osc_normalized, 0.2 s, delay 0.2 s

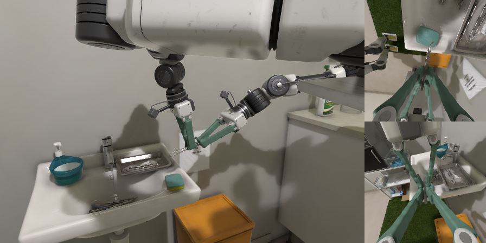R 597 259 942, 0 87 -50, 100 0 0, 6. L 597 304 938, 0 -26 -97, 100 0 0, 5. Camera -89 581 1236, 90 -33 -28, -35 -94 -2

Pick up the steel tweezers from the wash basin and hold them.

[0.000, 0.000, 0.000, 0.000, 0.000, 0.000, 1.00, 0.003, -0.003, 0.000, 0.000, 0.000, 0.000, 0.61]
